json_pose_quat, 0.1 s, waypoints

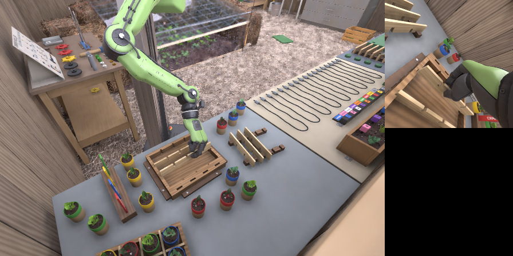R 228 -589 885, -24 -28 -93, 64 -77 7, 1, tips 15 38 125, 24 53 126, 6 55 125, -10 42 56. Base. Camera 282 -1067 1485, -8 71 -69, 99 10 -2
{"arm": {"position": [0.228, -0.589, 0.885], "rotation": [0.093, 0.926, 0.329, -0.162], "gripper": 0.001, "thumb": [0.015, 0.038, 0.125], "index": [0.024, 0.053, 0.126], "middle": [0.006, 0.055, 0.125], "ring": [-0.010, 0.042, 0.056]}, "base": [0.000, 0.000, 0.000]}

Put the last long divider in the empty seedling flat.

{"arm": {"position": [0.230, -0.593, 0.882], "rotation": [0.097, 0.926, 0.329, -0.161], "thumb": [0.016, 0.052, 0.119], "index": [0.022, 0.046, 0.123], "middle": [0.005, 0.049, 0.122]}}
